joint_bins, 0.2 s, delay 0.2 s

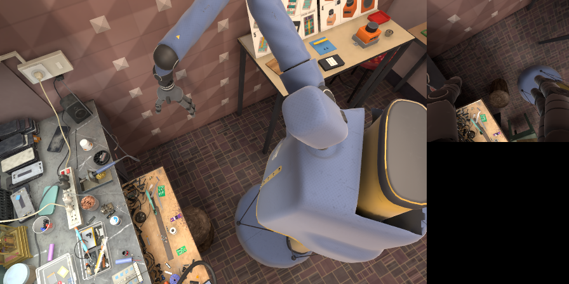R joints 132 36 -123 121 -67 24 -25, 649 -178 878, 1 0 -100, -97 -26 -1, 150, tips 0 -88 178, 15 86 179, -15 84 180. Torso joints 459. Base. Camera 205 394 1849, 20 -42 -88, -95 -32 -6

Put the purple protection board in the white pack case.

127 125 131 129 128 128 136 252 128 135 128 128 121 128 128 121 128 128 128 128 128
